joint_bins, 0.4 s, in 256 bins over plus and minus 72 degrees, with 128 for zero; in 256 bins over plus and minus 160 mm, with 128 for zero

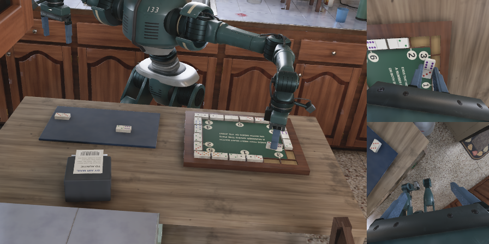R joints 121 53 -97 119 -66 97 -114, 364 -203 1063, 0 0 -100, 0 -100 0, 110. L joints 100 99 -98 74 -93 90 82, 294 686 919, 3 2 -100, 96 29 3, 24. Torso joints 351. Base. Camera 1454 1059 1647, -74 -46 -50, -56 83 7

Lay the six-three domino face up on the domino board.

128 128 128 128 128 128 128 255 125 121 128 101 132 124 133 34 128 128 128 128
